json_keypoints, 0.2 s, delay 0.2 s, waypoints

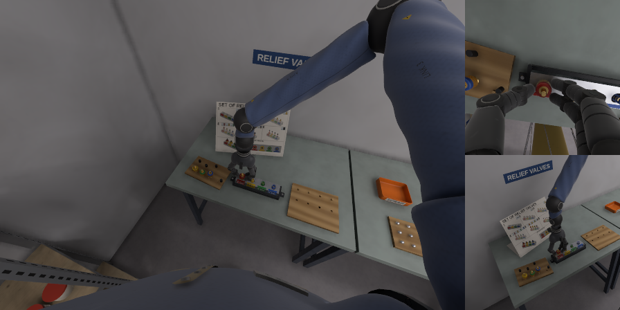R 626 17 74, 1 0 -100, -12 -99 0, 28, tips 0 -26 176, 15 24 178, -15 24 178. Base. Camera 135 6 825, 63 8 -77, 12 -99 0
{"arm": {"points": [625.1, 17.1, 194.3, 629.2, 40.6, 74.3, 623.2, -6.9, 74.3], "thumb": [0.0, -25.9, 176.4], "index": [15.2, 24.4, 178.2], "middle": [-15.2, 24.5, 178.2]}, "base": [0.0, 0.0, 0.000]}

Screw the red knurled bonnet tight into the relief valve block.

{"arm": {"points": [624.2, 16.1, 194.4, 612.0, 36.4, 74.4, 637.9, -3.2, 74.4], "index": [15.2, 24.7, 178.4], "middle": [-15.2, 24.2, 178.1]}, "base": [-0.1, -0.1, 0.000]}
